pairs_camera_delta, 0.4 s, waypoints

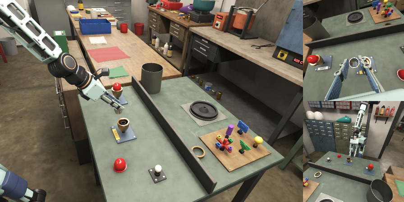R -148 15 819, 49 46 74, 51 54 -67, 36. Base. Camera 635, 8 -81 -58

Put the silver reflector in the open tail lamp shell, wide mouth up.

position x=+26 y=+32 z=-18 rotation rx=-0.3 ry=+2.9 rz=+1.5 grip=-4 | base forward=+0 left=+0 turn_left=+0.0
